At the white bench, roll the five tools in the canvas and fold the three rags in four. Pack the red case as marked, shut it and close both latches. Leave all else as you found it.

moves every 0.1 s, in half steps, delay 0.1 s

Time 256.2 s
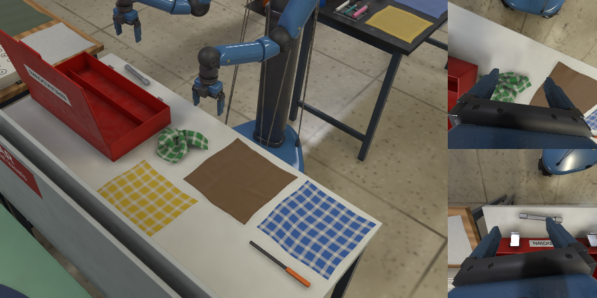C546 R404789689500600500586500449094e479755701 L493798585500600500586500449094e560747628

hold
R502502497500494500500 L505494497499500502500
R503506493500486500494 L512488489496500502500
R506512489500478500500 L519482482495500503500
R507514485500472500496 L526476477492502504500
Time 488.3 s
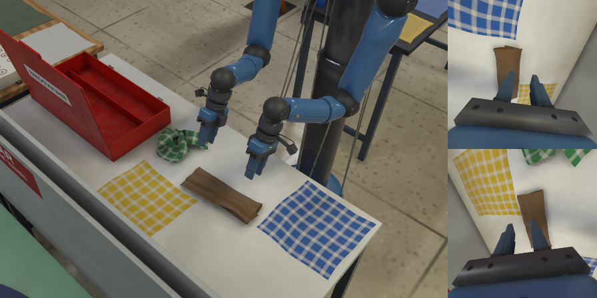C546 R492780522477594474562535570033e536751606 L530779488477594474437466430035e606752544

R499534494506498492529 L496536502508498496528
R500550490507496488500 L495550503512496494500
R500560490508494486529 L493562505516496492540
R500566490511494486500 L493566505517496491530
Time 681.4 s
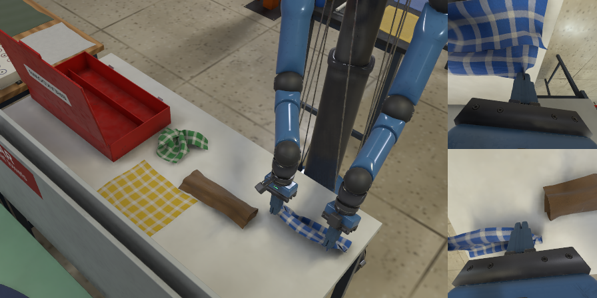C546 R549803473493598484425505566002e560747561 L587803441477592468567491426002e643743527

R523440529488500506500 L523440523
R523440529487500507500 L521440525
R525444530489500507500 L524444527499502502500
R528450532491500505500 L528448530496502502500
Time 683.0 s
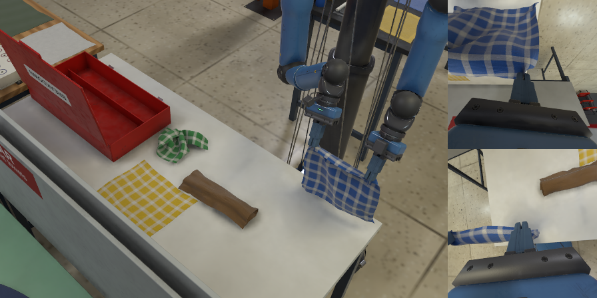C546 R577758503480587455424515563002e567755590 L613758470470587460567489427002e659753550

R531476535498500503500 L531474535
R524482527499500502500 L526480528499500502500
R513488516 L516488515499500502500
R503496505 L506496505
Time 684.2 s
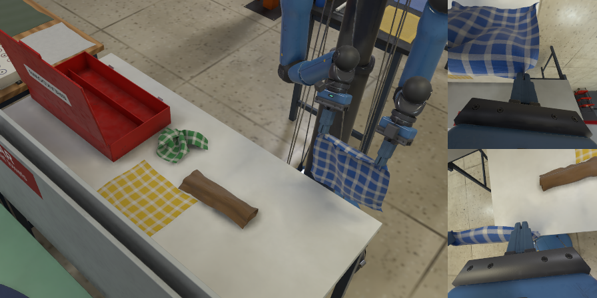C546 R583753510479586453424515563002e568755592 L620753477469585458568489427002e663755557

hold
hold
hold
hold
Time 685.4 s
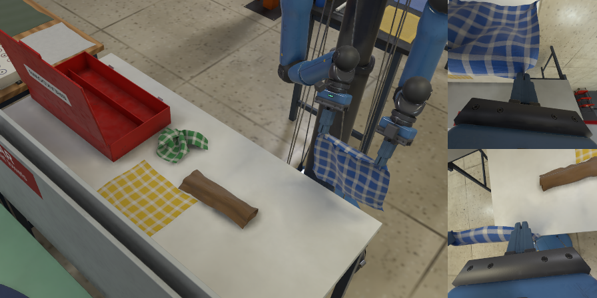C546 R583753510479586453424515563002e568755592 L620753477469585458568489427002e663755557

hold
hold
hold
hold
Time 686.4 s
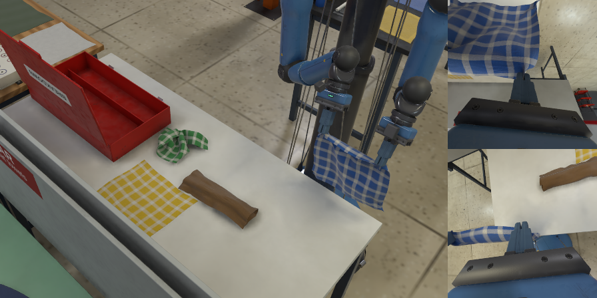C546 R583753510479586453424515563002e568755592 L620753477469585458568489427002e663755557

R479530475 L479532478504500495500
R475536470504500498500 L476538473504500495500
R474540469505498497500 L474542472502500497500
R475540470505498497500 L474542472501498498500
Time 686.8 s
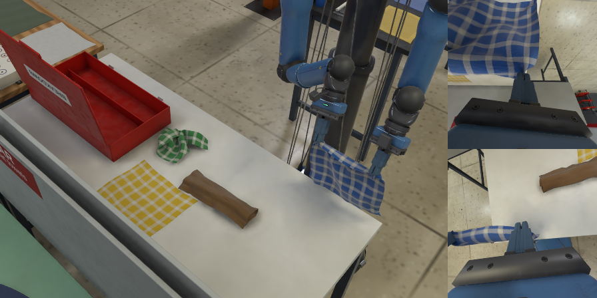C546 R579760505479587455424514563002e567755592 L616760473471587460567489427002e662754555

R476540473507500498500 L474540474
R477542474508500496500 L476540476500500500500
R477542474508500496500 L477540474
R476542473508500496500 L476542473
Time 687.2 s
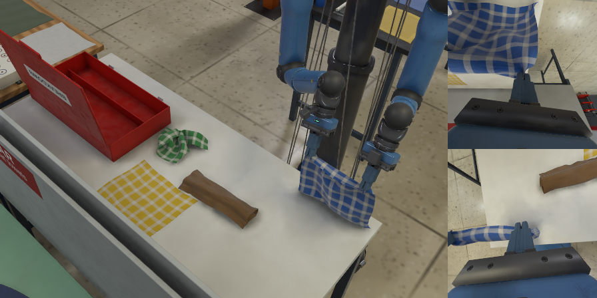C546 R574769499482590460424513564002e566755590 L610769467472588461568489428002e660754552

R476542473509500495500 L476542473
R476542473509500495500 L477542474
R477540474508500496500 L477542474
R476540476508500496500 L477542474
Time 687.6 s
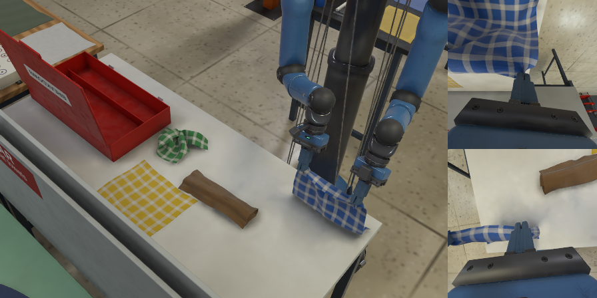C546 R568779493485593467424511564002e566754585 L604779460472588461568489427002e658753549

R477542474508500496500 L477540474
R477542474508500496500 L477542474
R477542474508500496500 L477542474
R476542476509500495500 L479542475
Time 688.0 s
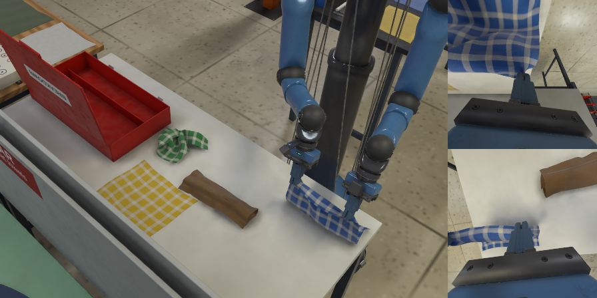C546 R563789487488596474425509565002e565753579 L599789454472588461568489427002e655752545

R479542475509500495500 L479542475499500502500
R479542475510500497500 L479542475
R479544475508500496500 L479544475
R479544475508500496500 L479542475
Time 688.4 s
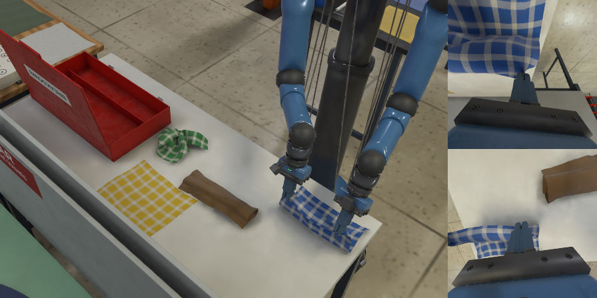C546 R558798481491598481425506566002e564751571 L594799449472587460568489428002e652750540

R476542476508500496500 L479542475499500502500
R479542475508500496500 L479544475
R479542475508500496500 L479542475497502500500
R479542475510500497500 L479542475
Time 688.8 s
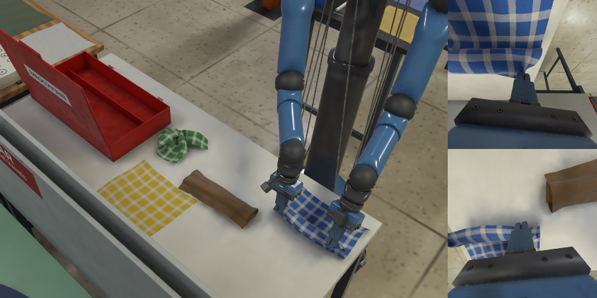C546 R553809475495599488425504566002e562748562 L589809443471587460568489428002e648747534

R477542477511500496500 L477542477498500503500
R479542475512500494500 L477540477496500505500
R477536474509500495500 L480536477495500503500
R476530476507500498500 L482532478496500502500
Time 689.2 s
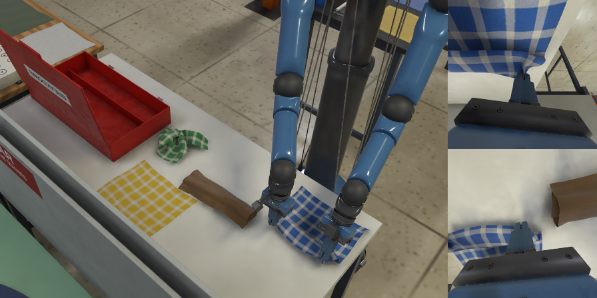C546 R548818470498600496425501566002e558740549 L584818437469585458568488427002e642743526

R479522481504500498500 L484524482496500502500
R484514485 L487514487
R492508494 L494506495499500502500
R498502499 L498500499
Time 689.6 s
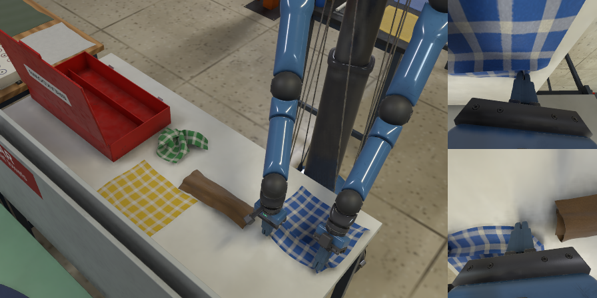C546 R543824465500600500425500566002e555729536 L580824433468584455568487428002e637736518

hold
hold
hold
hold
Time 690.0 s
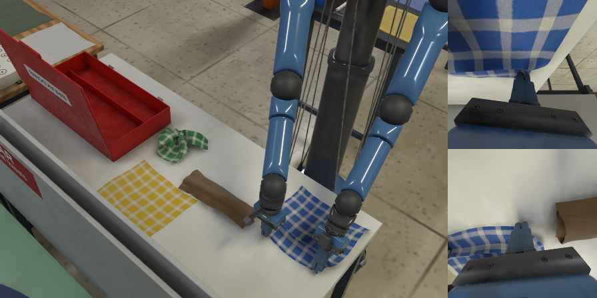C546 R543824464500600499425500566002e554728535 L580824433468583455568488428002e636735518

R500508500 L500504500502500497500
R499514502502500501500 L502506501505500497500
L502504501
R500502500
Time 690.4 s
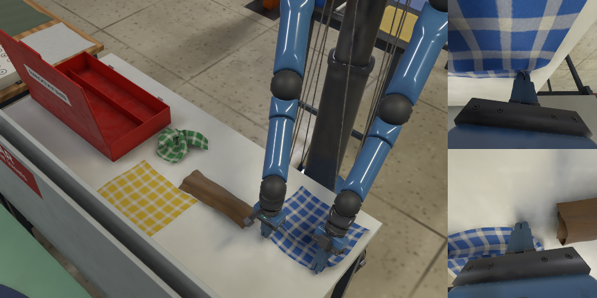C546 R543826465500600500425500566002e554725532 L580824433469585457568488428002e635734516

hold
hold
L500500500
hold
hold
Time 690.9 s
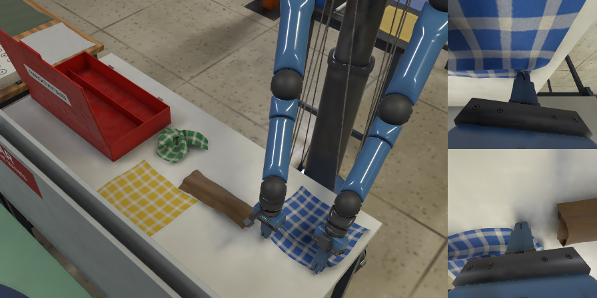C546 R543826465500600500425500566002e554725531 L580824433469585457568488428002e635734516

hold
R499498502500500500532 L500500500500500500532
hold
hold
hold
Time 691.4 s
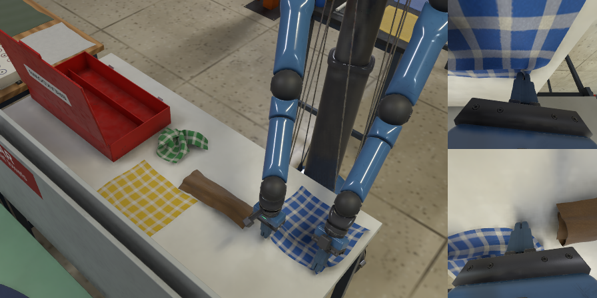C546 R543826465500600500425500566002e554725532 L580824433469585457568488428004e635733516

hold
hold
hold
hold
R502484501500504500500 L505488507504502495500
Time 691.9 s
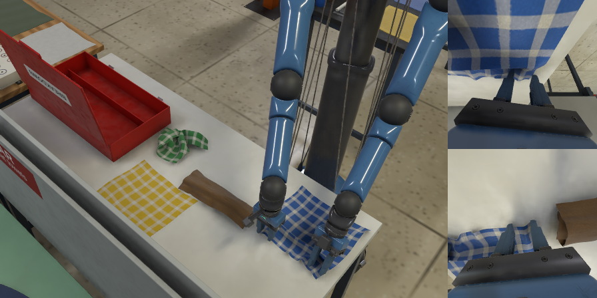C546 R543826465500600500425500566034e554725532 L580824432469585457568488428034e635733515

R503464502500506500500 L511474512506504492500
R505448509500508500500 L514458514509504489500
R506440512498512499500 L518450519510508488500
R509454517498520499500 L518458519506516487500
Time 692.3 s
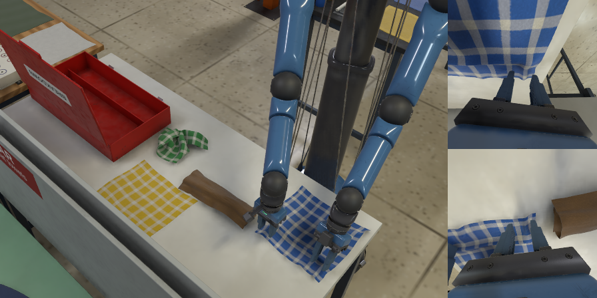C546 R544819465499600500428500569034e555733540 L582819434473588462566488426034e638737520

R511472522497528500500 L518472517502524488500
R512480520497532500500 L516478515499526489500
R512480520497532500500 L516478512499526489500
R513478523496530502500 L517480514500526487500
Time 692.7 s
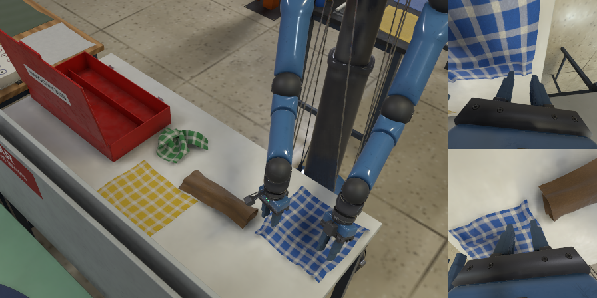C546 R546811469499600498443502582034e557740549 L586812439476591468552484416034e641741524

R511478524496530502500 L518478517498528486500
R513478523497532500500 L518478517497528488500
R513478523497532500500 L519478515499526489500
R511480522496530502500 L519478515499526489500
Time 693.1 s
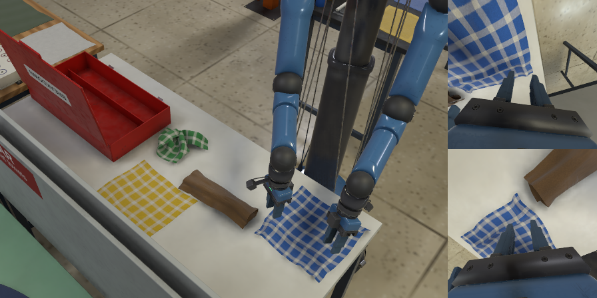C546 R549806474498600495464504593034e559745557 L590807442478593471531479407034e644743527

R511480522496530502500 L519480515499526489500
R513478523497530500500 L517480514500526487500
R513480523496530499500 L519480515500528487500
R512486520496532499500 L516484515499528489500
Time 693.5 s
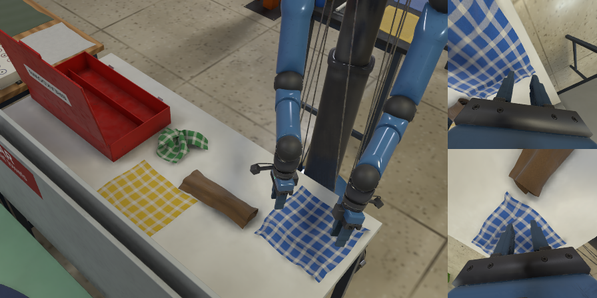C546 R551801479495600493487507599034e561748563 L594802445481595475509476403034e645745529

R512490520497532500500 L514488514500528490500
R512492517497530500500 L513492513502528491500
R512494517497530498500 L513494513501528493500
R513494518497530498500 L513494513501528493500
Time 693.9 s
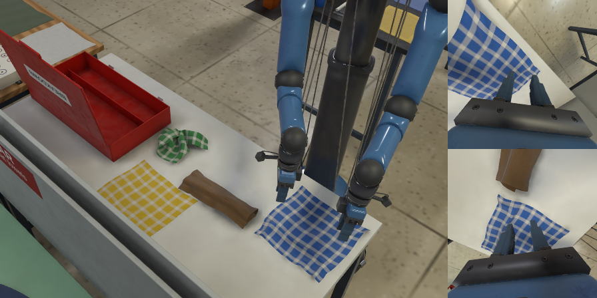C546 R554799484493599491512510599034e562750568 L597799448484596479486477404034e647745530

R513494518497530498500 L513494513502528491500
R513494518496530499500 L514494511502528491500
R512494517496530499500 L514494511502528491500
R512496520498532499500 L514496514502528491500
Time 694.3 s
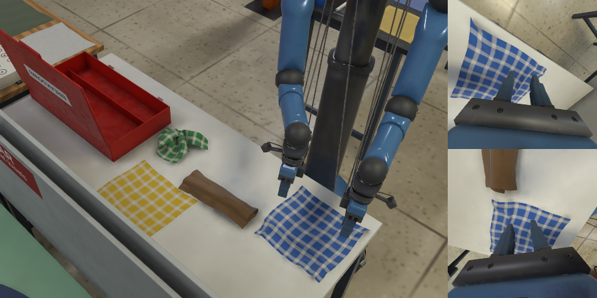C546 R557797488492599489535513593034e563751573 L600798451485597483464479409034e648746531

R512494517498532499500 L513496513501528493500
R512494517496528499500 L512494510501526493500
R510496516496524499500 L512494510501524493500
R508496512498522499500 L510496510501520493500
